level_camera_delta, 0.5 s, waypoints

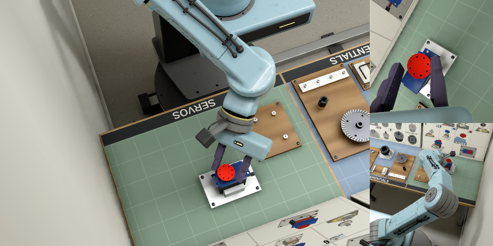R 35 872 308, -29 73 -62, -88 6 47, 41. Camera 965, -3 91 42, 100 4 0

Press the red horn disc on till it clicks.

R499490500
